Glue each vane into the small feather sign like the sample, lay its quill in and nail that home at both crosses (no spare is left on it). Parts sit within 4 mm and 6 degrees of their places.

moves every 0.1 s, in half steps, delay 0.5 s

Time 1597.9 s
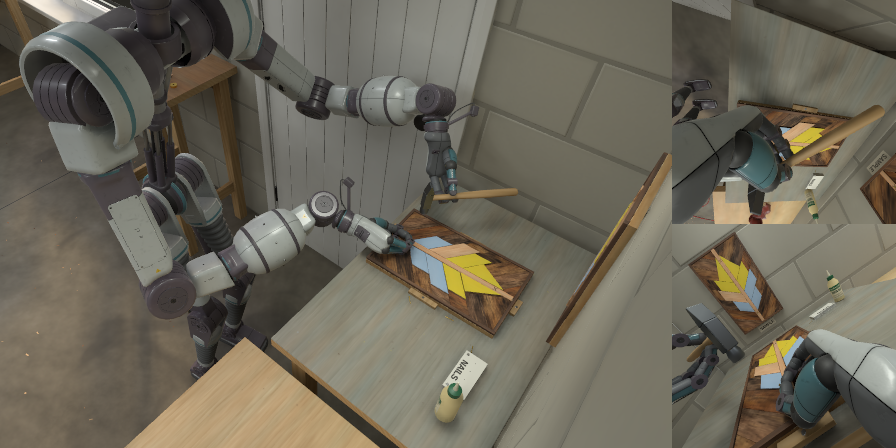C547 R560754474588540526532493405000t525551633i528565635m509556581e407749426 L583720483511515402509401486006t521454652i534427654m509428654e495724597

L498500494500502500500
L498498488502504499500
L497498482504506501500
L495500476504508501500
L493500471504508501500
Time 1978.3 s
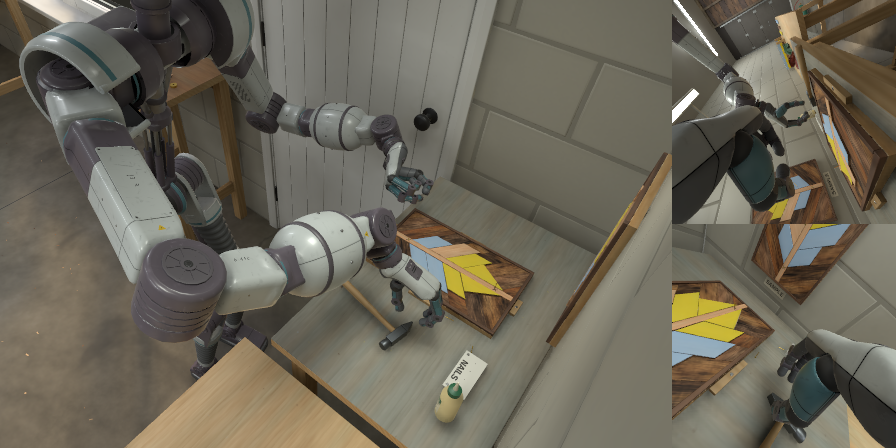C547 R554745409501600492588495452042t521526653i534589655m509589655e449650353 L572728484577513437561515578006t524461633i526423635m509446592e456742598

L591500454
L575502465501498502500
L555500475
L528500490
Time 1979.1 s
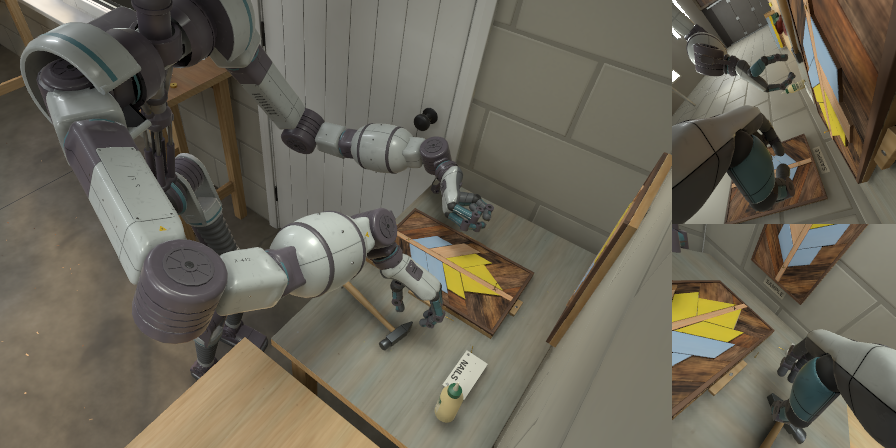C547 R554745409501600492588495452042t521526653i534589655m509589655e449650353 L607729463580513441557515581006t524461633i526423635m509446592e485739572

R497506497501508502500
R494514493499516502500
R491518490495526504500e521510515
R488520489495532506500e527512519
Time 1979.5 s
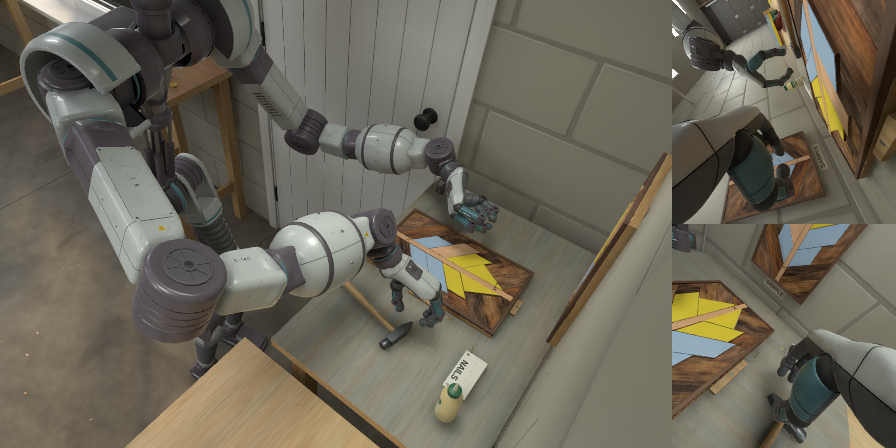C547 R554745409501600492588495452042t521526653i534589655m509589655e449650353 L608728463580513441557515581006t524461633i526423635m509446592e486739572

R488522489495532506500e527516521
R490522488493530506500
R491518492495526504500
R496514495495520504500
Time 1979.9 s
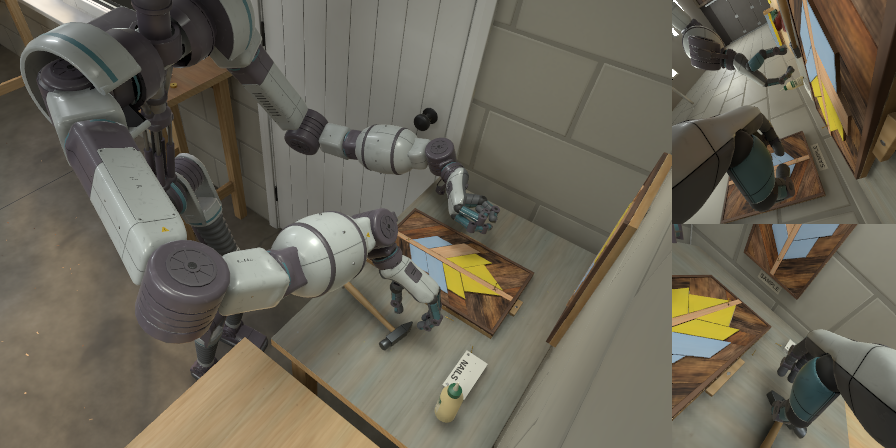C547 R552747407498600491581496442042t521526653i534589655m509589655e451652355 L608729463580513442557515581006t524461633i526423635m509446592e486739571

R497516497497510503500
R498518499
R498518499
R499516498
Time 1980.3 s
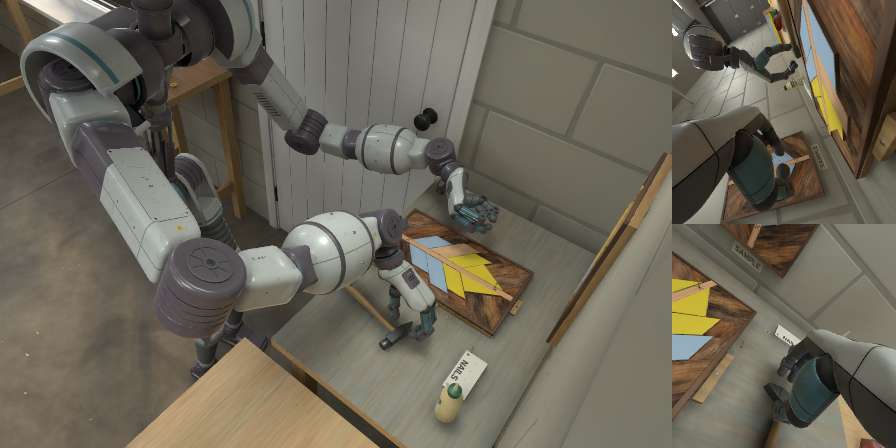C547 R550751405493599489567496426042t521526653i534589655m509589655e456655359 L608729463580513442557515581006t524461633i526423635m509446592e486739572

R500510500
hold
R500502500
Rt500503500i500497500m500496500
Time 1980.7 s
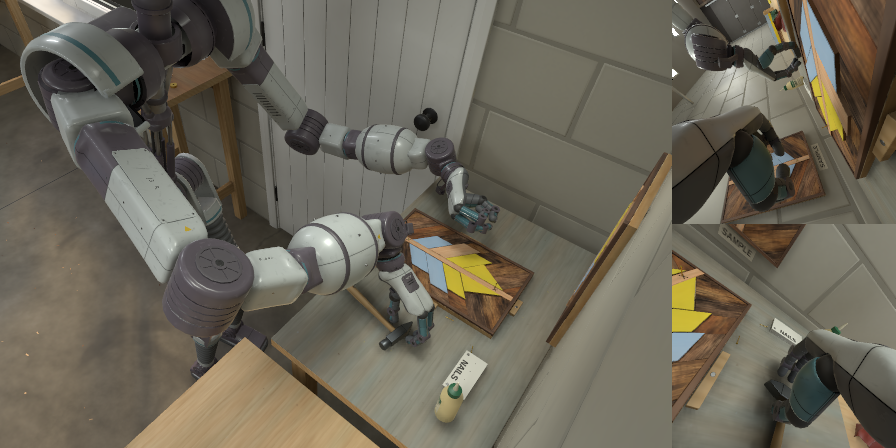C547 R549755404491599488563496423042t521526653i534589655m509589655e457658361 L608729463580513442557515581006t524461633i526423635m509446592e486739572

Rt500506500i500493500m500493500
Rt500510500i500490500m500490500
Rt500511500i500489500m500489500
Rt500510500i500488500m500489500
Rt500509501i500494500m500495500
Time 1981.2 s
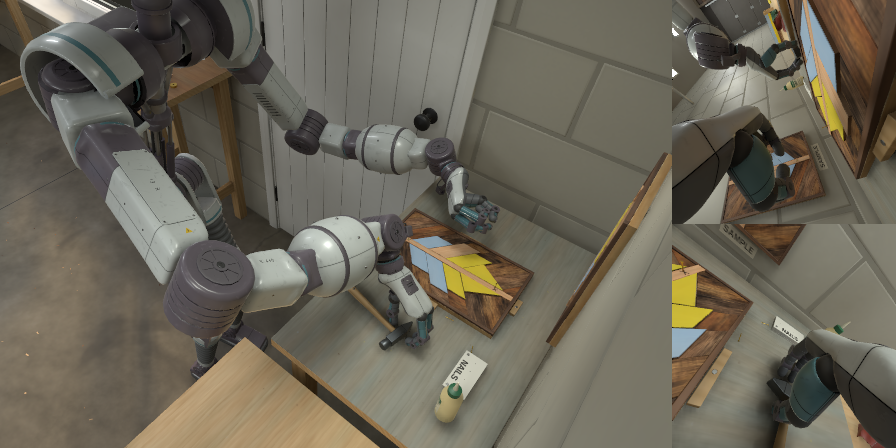C547 R550756404491599488563496423042t521526653i534589655m509589655e457659361 L608728463580513442557515581006t524461633i526423635m509446592e486739571

Rt500497500i499494499m500500499 L500500500
Rt502512496i499495498m500492496
Rt503525491i498489496m499484493
Rt504535486i497485494m499481491
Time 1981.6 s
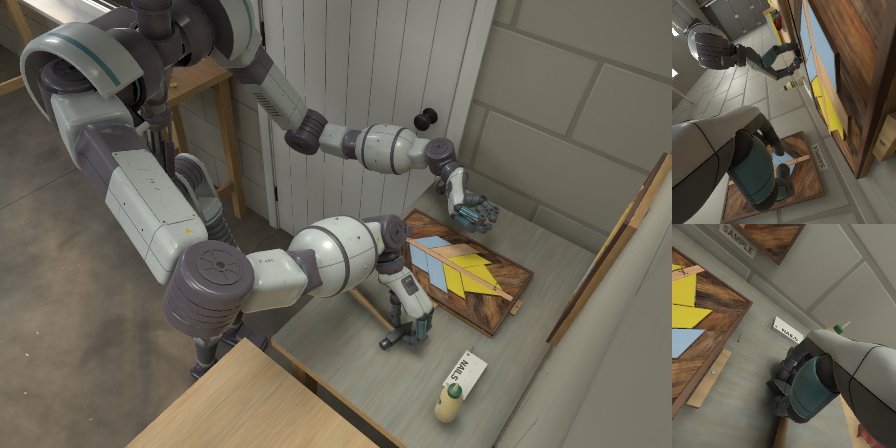C547 R550756404491599488563496423021t521536653i534578655m509577655e457659361 L608729463580513442557515581006t524461633i526423635m509446592e486739571

Rt504535486i497485494
Rt504536485i497484494m499480491
Rm498480491
hold
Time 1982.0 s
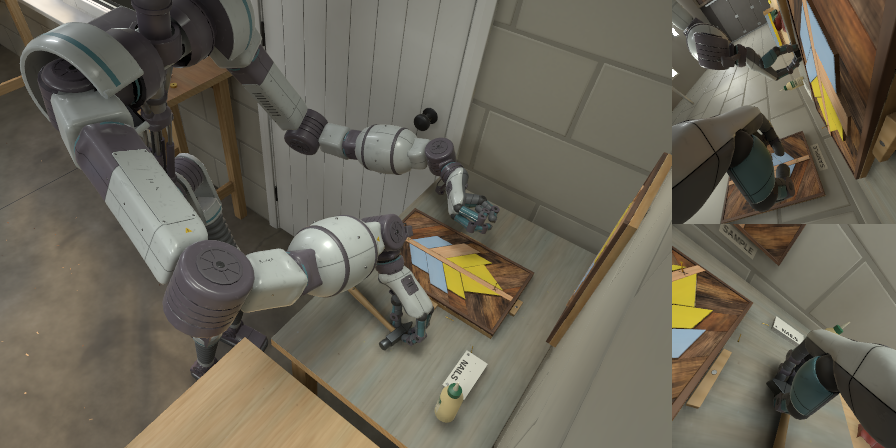C547 R550756404491599488563496423016t521538653i534573654m509575655e457659361 L608729463580513442557515581006t524461633i526423635m509446592e486739571

Rt504534486
hold
Rt503533487i497485494m499481491
R500490500t503532488m499482492
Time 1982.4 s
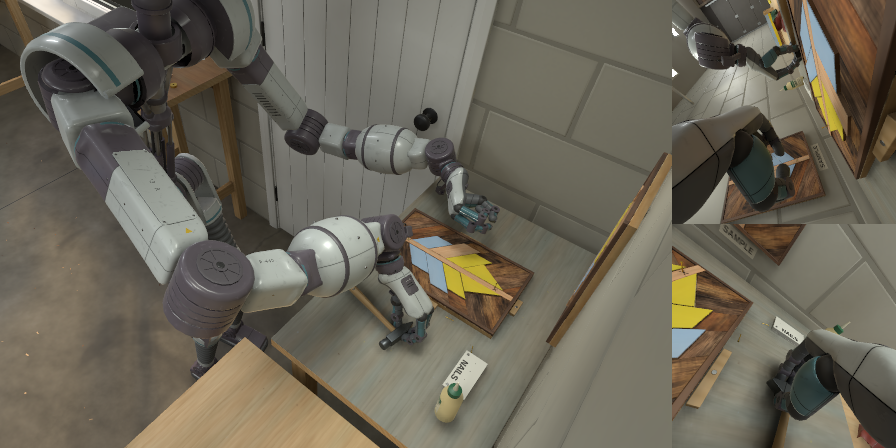C547 R550756404492599488563496423014t522539653i534573654m510575655e457659361 L608729463580513442557515581006t524461633i526423635m509446592e486739571

R501468502e501478496
R509448503505498496500e495468491
R524438510514496492500t502531488i498487495m498483492e482468482
R533436513524492489500t502531488m498485493e475476478
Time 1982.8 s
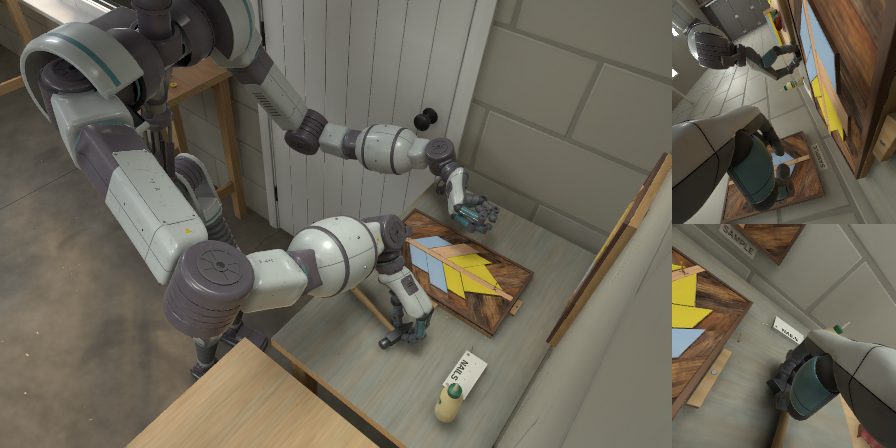C547 R550756404492599488564496423014t522539653i534573654m509575655e457659361 L608729463580513442557515581006t524461633i526423635m509446592e486739571

R542430515530490487500i498488496e470480476
R548426515533488484500t501530489e470480476
R549428517533488484500e471484479
R547438519533488484500e474494483
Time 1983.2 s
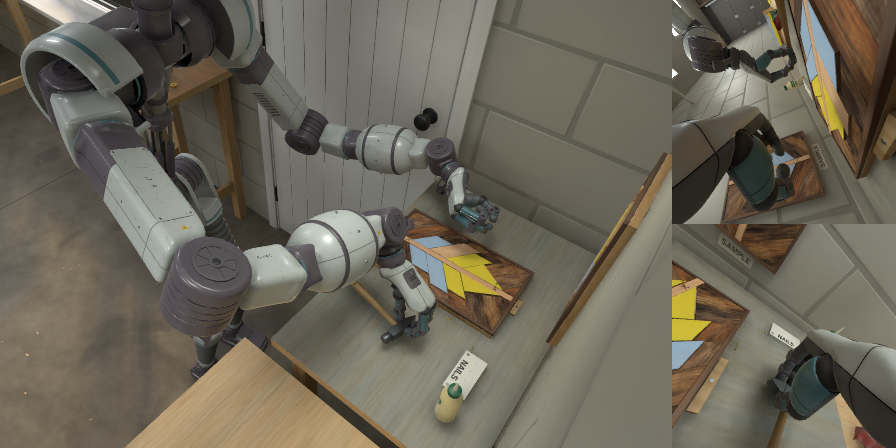C547 R552747405495600492564497424014t523538653i533572654m510573655e455654359 L608728463580513442557515581006t524461633i526423635m509446592e486739571

R549448517533488484500e477502486
R547460517533488484500e480510489
R549464517534490482500e485514492
R551464516534490482500t501529489i498490496m499486493e489514497
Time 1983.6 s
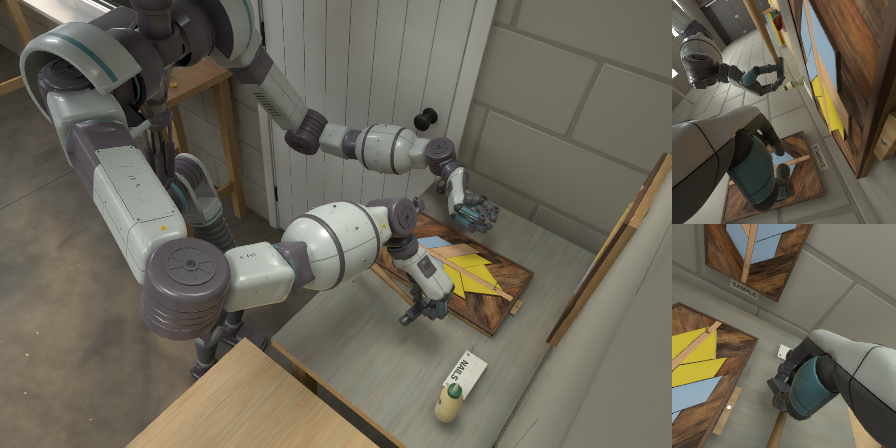C547 R562733410505599514571506430014t522538653i534572654m509573655e449650354 L608729463580513442557515581006t524461633i526423635m509446592e486739571

R551470516533488484500e494520502
R549476519533488484500m499486494e499524504
R547488519533490484500t502531489e504530507
R549492517532490482500t503532488i498490497m498484493e507534510
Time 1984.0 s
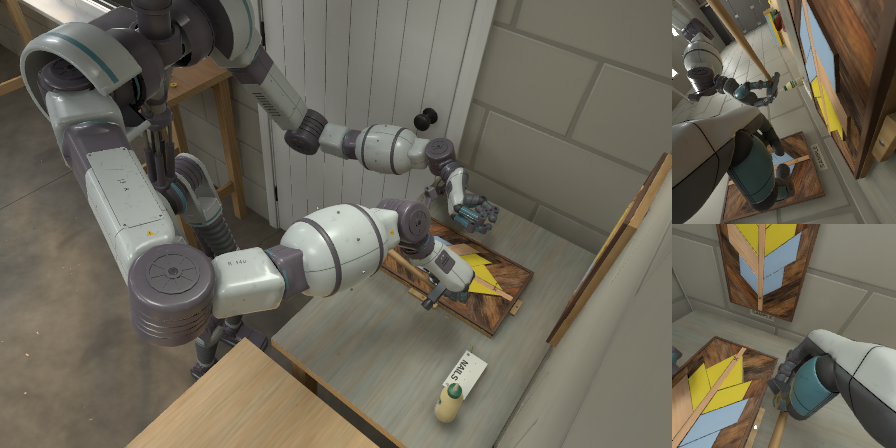C547 R572723415514592537578513439014t522538653i534572654m509573655e446651352 L608729463580513442557515581006t524461633i526423635m509446592e486739571

R551492518534488482500e513536515
R551494518535488483500
R550502521533490484500
R552504520532490482500
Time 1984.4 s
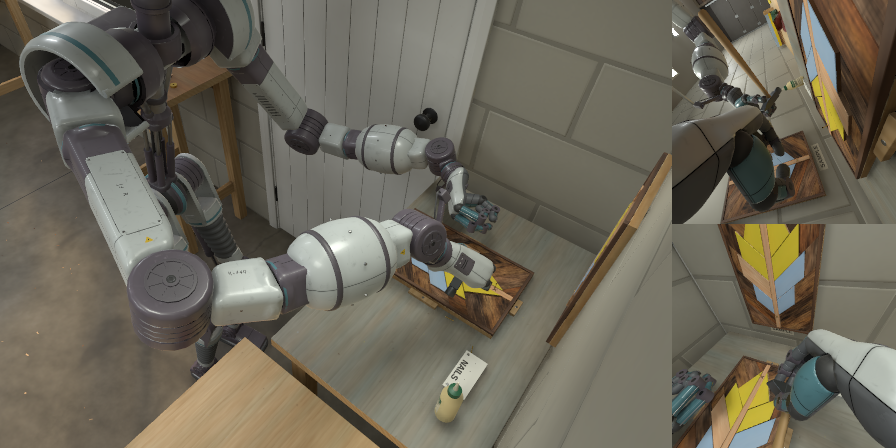C547 R583718420519579558585517449014t520538653i533571654m509574655e446656353 L608729463580513442557515581006t524461633i526423635m509446592e486739571

R554510519533490484500t505530489
R554514519533490484500
R552514520533490484500
R546524520531492485500
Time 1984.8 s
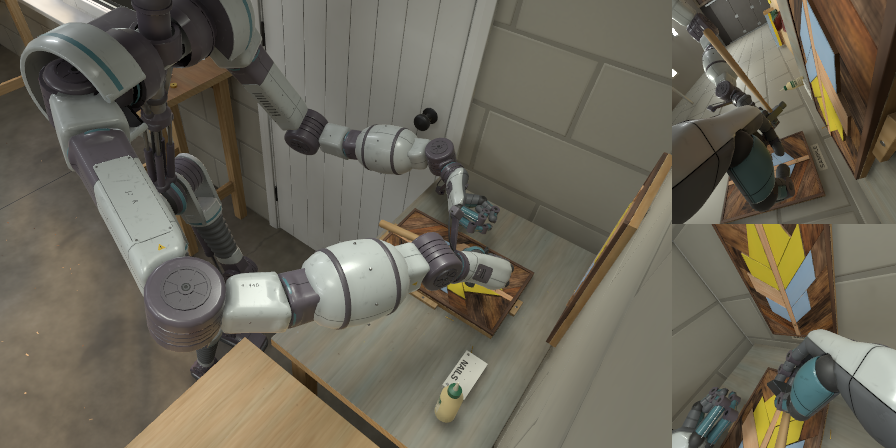C547 R594716425521560577591517462014t519538653i533571654m508575655e450665357 L608729463580513442557515581006t524461633i526423635m509446592e486739572

R538538516525494486500
R525550513516496491500
R511548507
R501538502t505529490i499492497m500484493e506512521
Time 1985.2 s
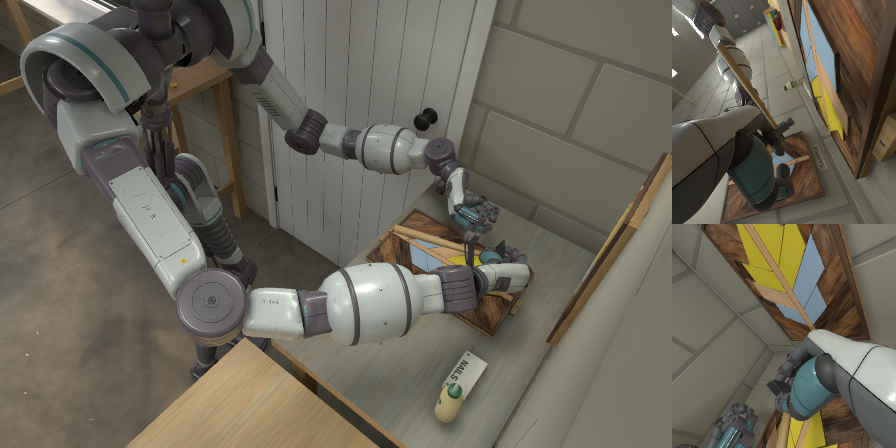C547 R605717430519538590596514474014t519538653i533571654m508575655e456687372 L608729463580513442557515581006t524461633i526423635m509446592e486739572

R498528499501502502500e503504510
R498518501e502504506
R498512501e501504502
Re502500499
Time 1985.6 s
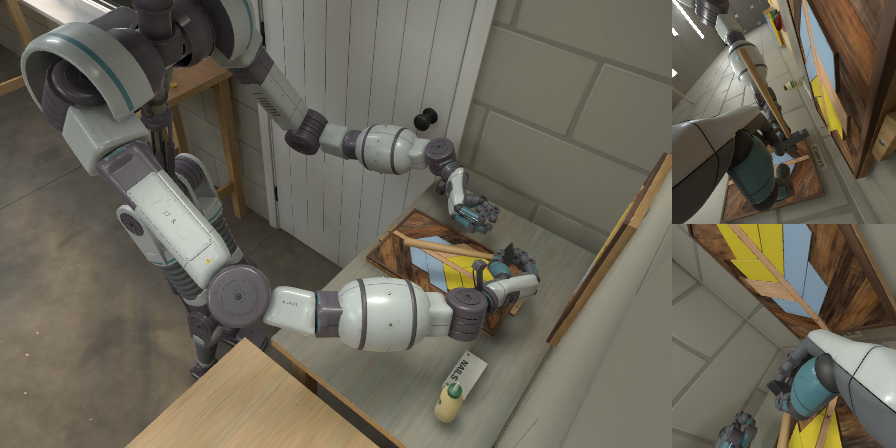C547 R611726433518525595597510479014t519538653i533571654m508575655e462700388 L608729463580513442557515581006t524461633i526423635m509446592e486739572

hold
Rt507529490m499483492
R501486502
R501456504
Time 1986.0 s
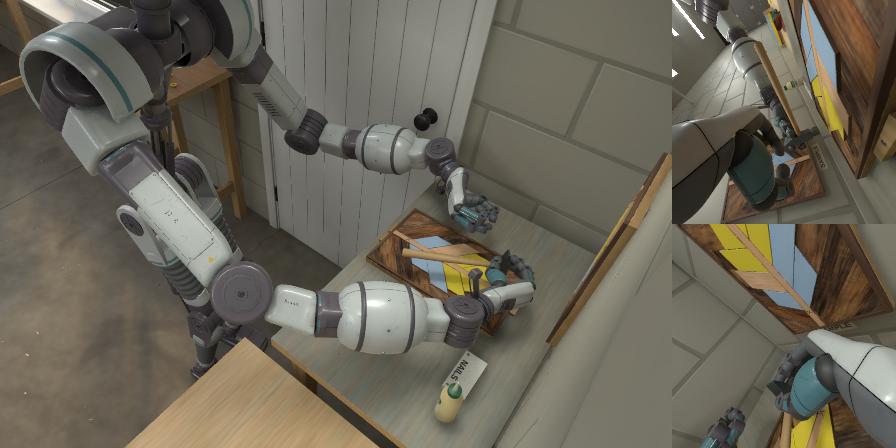C547 R610731433519525595597510478014t518538653i534571654m509576655e462701390 L608729463580513442557515581006t524461633i526423635m509446592e486739571

R503424503e497466463
R501408504498500501500e500454456
R501410504e501454460
R501428504e502460470
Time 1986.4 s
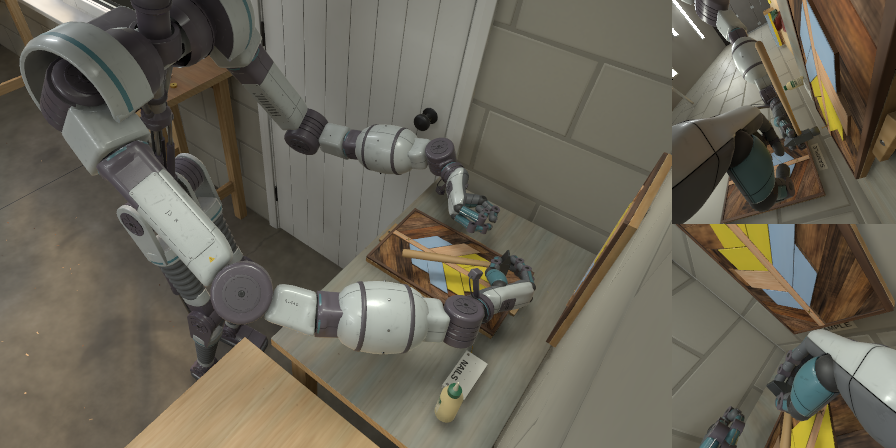C547 R610730433519525595597510478014t518538653i534571654m510576655e462701390 L608729463580513442557515581006t524461633i526423635m509446592e486739571

R501458502499498502500t508529489m498482491e503476482
R501480502e504490493
R501538498e502518514
R500618492t508531489i498491497m498481492e504554549
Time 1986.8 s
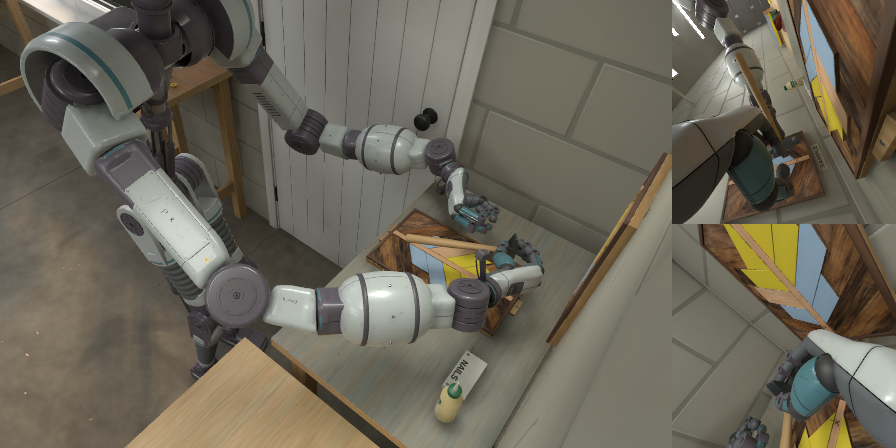C547 R611712434519526595597509478014t519538653i534571654m510576655e461692382 L608728463580513441557515581006t524461633i526423635m509446592e486739571

R498684488t507532488i498490496m498481491e511578580
R499674490i498489496e519564584
R500530500e503510516
R499398504t498532488i497484494m498483492e481458443
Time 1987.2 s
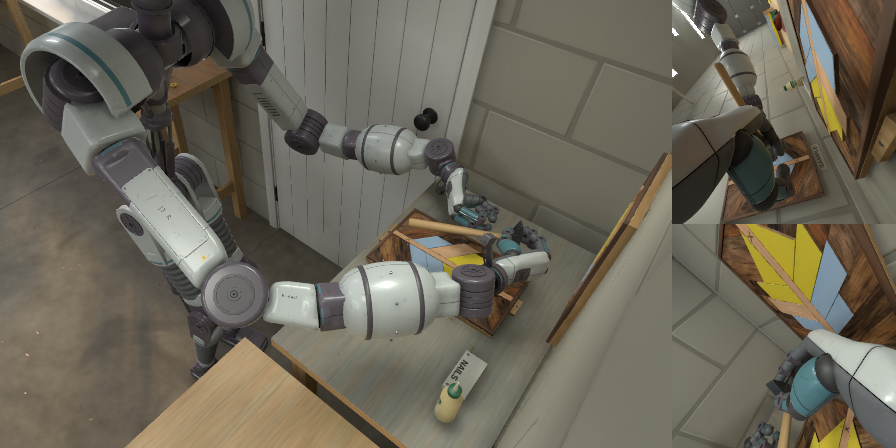C547 R611709434518527595597510479014t520539653i534571654m510575655e462691380 L608728463580513442557515581006t524461633i526423635m509446592e486739571

R500320508t499532488e481426410
R500334508e493422429
R497422505t504532488i497487495e497458470
R498534501e499516511
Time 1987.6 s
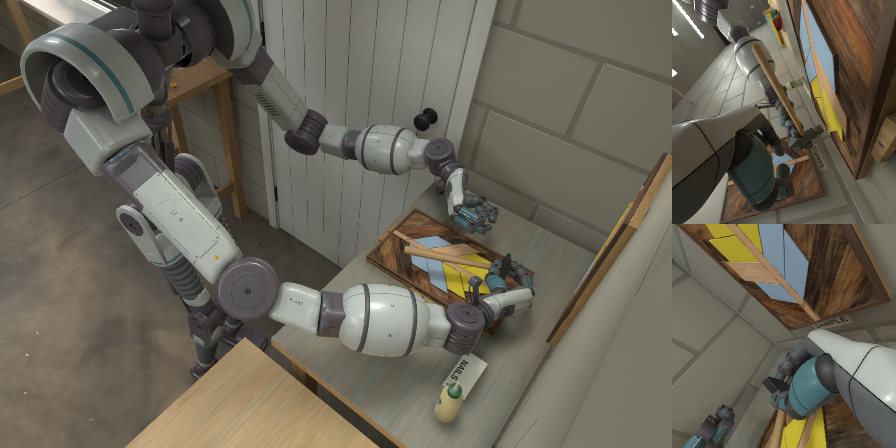C547 R611735433518526595597510479015t527538653i534574655m510575655e464701393 L608728463580513442557515581006t524461633i526423635m509446592e486739571

R502622493t505531488e502560549
R500680487e511576580
R498672488e519562584
R499528498e503510516
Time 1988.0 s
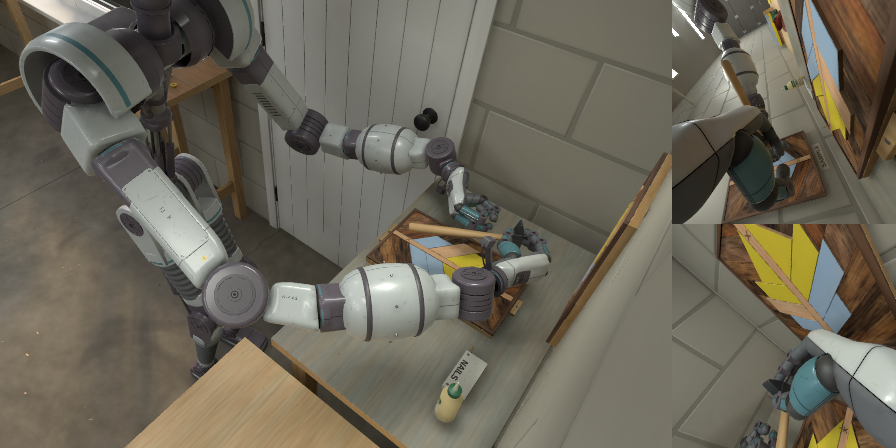C547 R611707434518527595597510478016t523538653i535572654m510576655e462689380 L608728463580513441557515581006t524461633i526423635m509446592e486739571

R498394507t497532488i497485494e483458442
R501316510t499533487e481424410
R500332508e494422431
R497426505t503535487m497480491e497460470
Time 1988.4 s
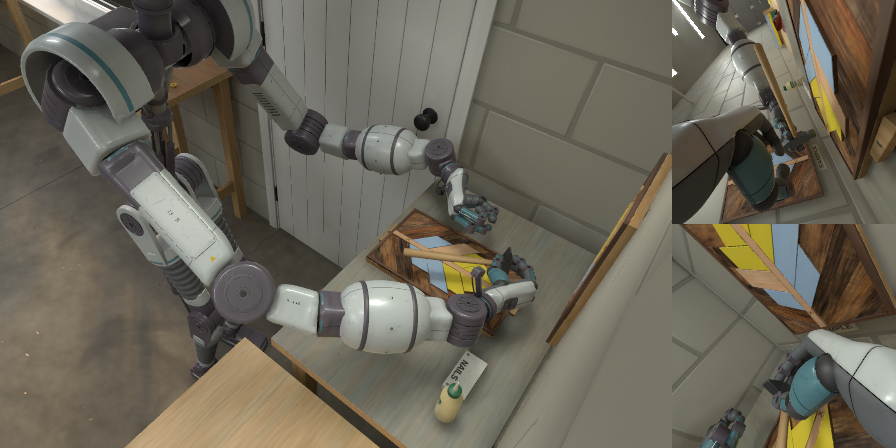C547 R611737433518525595597510479016t528537654i535573655m511575655e464702394 L608729463580513442557515581006t524461633i526423635m509446592e486739572

R500534500e500516508
R502614493e503554545
R500666487t504536486i496485494e509570572
R498676486e522562587
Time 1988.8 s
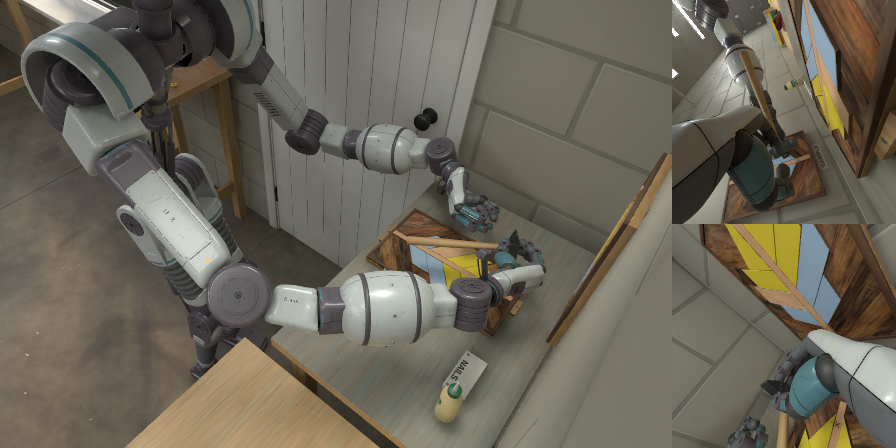C547 R611708434518527595597509479016t525537653i534572654m511576655e462690381 L608727463580512441557515581006t524461633i526423635m509446592e487738571

R499566496e509522537
R500424508t498537486i497484494e486474458
R499342511t497537485e477440415
R503312510m499480490e488418418
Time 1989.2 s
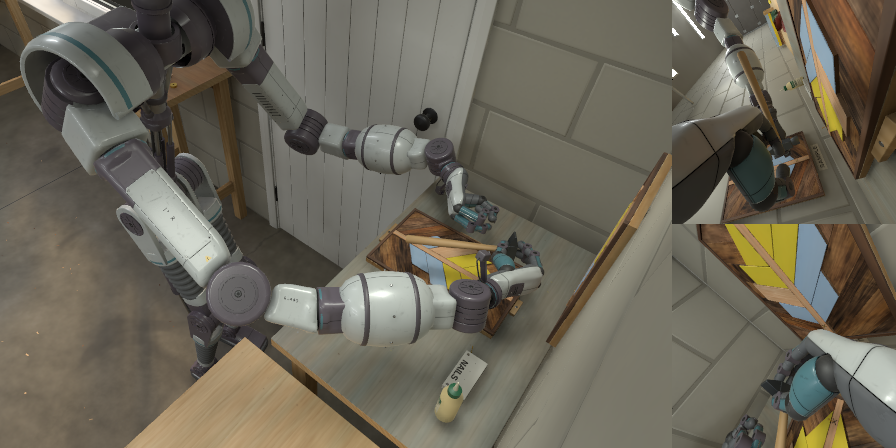C547 R611729433518527595597510479016t524537653i534572654m509576655e463699389 L608729463580513442557515581006t524461633i526423635m509446592e486739572

R497388505t500536486e497444455
R497490503e498492494
R501584496e501540531
R503640491t501535486i499485494m497481491e508564562
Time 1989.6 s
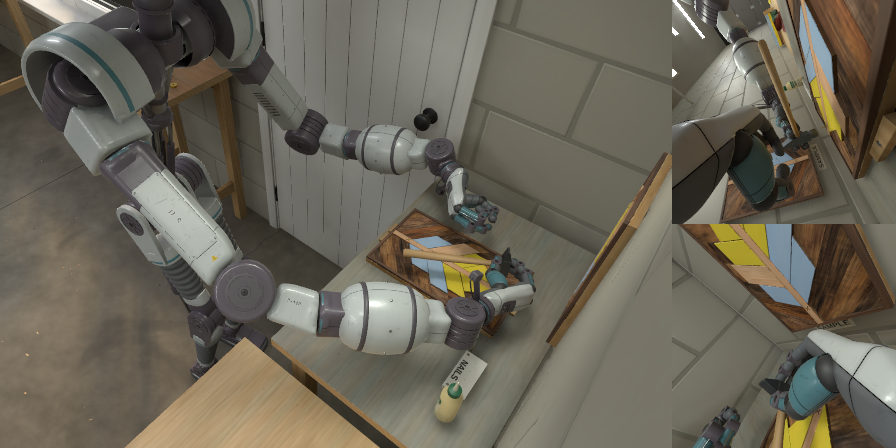C547 R611722434518526595597510479017t527537654i532572654m509576655e462697386 L608729463580513442557515581006t524461633i526423635m509446592e486739572

R498678488e516570583
R498632492e518544568
R500490500t502534487m497481491e499494496
R498388507t496534487m497482492e479458435
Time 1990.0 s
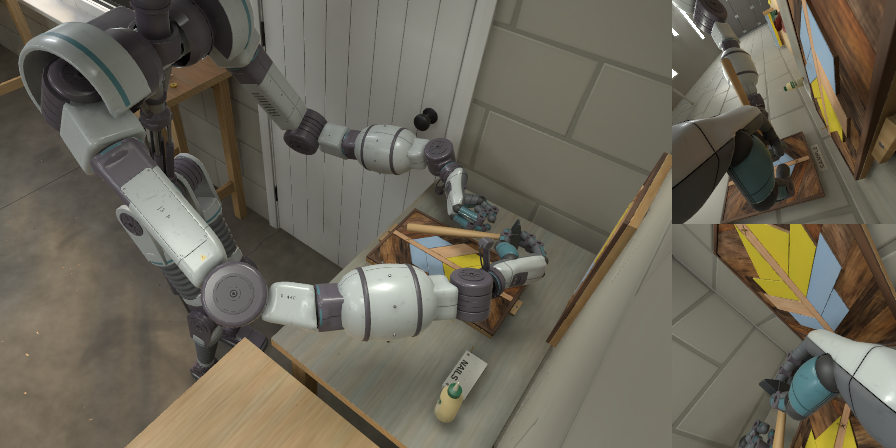C547 R611715434518527595597510479017t527537654i532572654m511575655e462693383 L608728463580513442557515581006t524461633i526423635m509446592e486739571

R503320510e480428412
R500342508t500536486m498481491e493426433
R497430505e498464471
R498534501e498516509
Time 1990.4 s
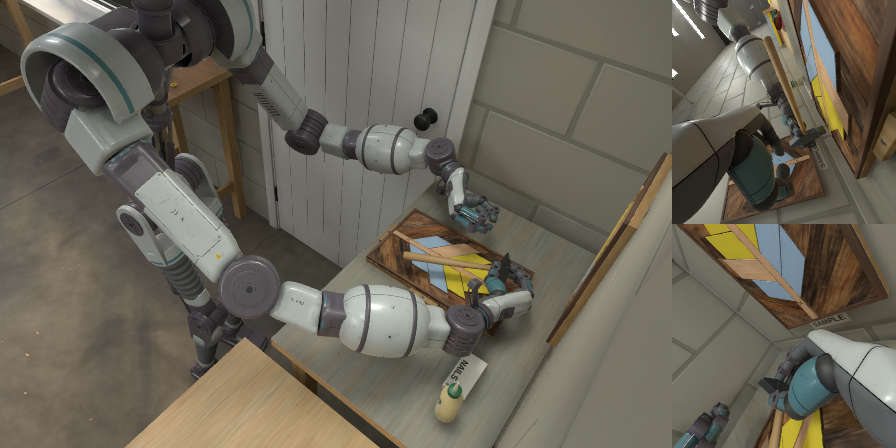C547 R611736433518526595597510479017t528536654i534572654m510575655e464702393 L608728463580513442557515581006t524461633i526423635m509446592e486739571

R502612493e503552545
R502660487e511566572
R498676488t502535486e522562589
R497582497e511528545
